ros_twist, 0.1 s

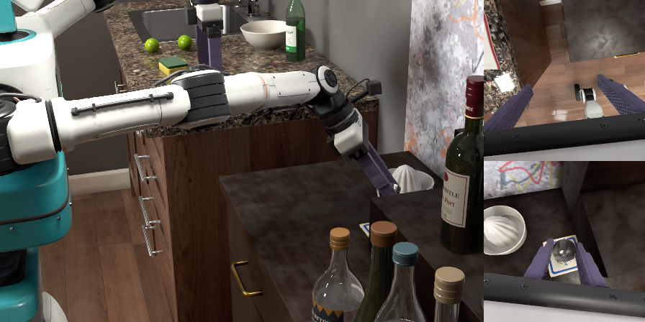R 739 -97 88, 52 -21 -83, -37 -93 0, 43. L 467 284 237, 0 0 -100, 0 -100 0, 128. Camera 171 -1310 745, 20 89 -41, 97 -24 -4

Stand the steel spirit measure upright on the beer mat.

right_twist: {linear: {x: 0.000, y: 0.000, z: -0.016}, angular: {x: 0.00, y: 0.00, z: 0.00}}
right_gripper: {position: 0.033}
left_twist: {linear: {x: 0.000, y: 0.000, z: 0.000}, angular: {x: 0.00, y: 0.00, z: 0.00}}
left_gripper: {position: 0.128}
